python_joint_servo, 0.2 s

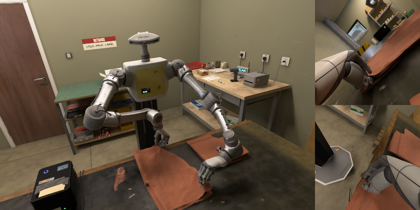R joints 66 43 -95 133 58 -64 22, 376 -65 35, -11 -40 -91, 2 91 -41, 10, tips 16 37 135, 25 64 135, 7 63 135, -11 64 131. L joints 58 23 -46 44 124 -56 -94, 764 30 37, 19 -48 -85, 1 87 -49, 11, tips 16 -37 134, 25 -64 136, 6 -64 135, -11 -65 131. Torso joints 803. Base. Camera 1292 -359 768, -86 29 -42, 35 93 -8
right.servo_j([1.149, 0.758, -1.651, 2.328, 1.019, -1.112, 0.382])
right.gripper.move(0.010)
right.move_thumb(0.016, 0.037, 0.135)
right.move_index(0.025, 0.064, 0.135)
right.move_middle(0.007, 0.063, 0.135)
right.move_ring(-0.011, 0.064, 0.131)
left.servo_j([1.013, 0.408, -0.805, 0.774, 2.159, -0.985, -1.645])
left.gripper.move(0.011)
left.move_thumb(0.016, -0.037, 0.134)
left.move_index(0.025, -0.064, 0.136)
left.move_middle(0.006, -0.064, 0.135)
left.move_ring(-0.011, -0.065, 0.131)
torso.move(0.803)
base.move(0.000, 0.000, 0.000)

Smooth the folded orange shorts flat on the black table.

right.servo_j([1.148, 0.756, -1.652, 2.328, 1.017, -1.112, 0.384])
right.gripper.move(0.015)
right.move_thumb(0.016, 0.035, 0.135)
right.move_index(0.025, 0.066, 0.135)
right.move_middle(0.007, 0.066, 0.135)
right.move_ring(-0.011, 0.067, 0.131)
left.servo_j([1.012, 0.408, -0.803, 0.772, 2.159, -0.988, -1.648])
left.gripper.move(0.016)
left.move_thumb(0.016, -0.035, 0.135)
left.move_index(0.025, -0.067, 0.136)
left.move_middle(0.006, -0.066, 0.135)
left.move_ring(-0.011, -0.067, 0.131)
